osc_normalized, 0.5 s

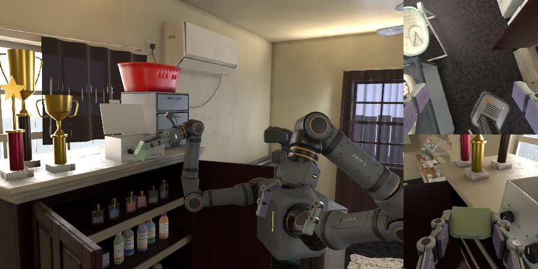R 578 -185 588, 92 27 -28, 28 -96 -1, 48. L 304 464 500, 39 20 -90, 48 -88 2, 106. Camera 604 1057 762, -20 -97 -11, -98 20 1

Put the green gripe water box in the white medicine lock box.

[0.003, -0.002, 0.054, -0.005, 0.003, -0.006, 0.25, 0.000, 0.000, 0.000, 0.000, 0.000, 0.000, -1.00]
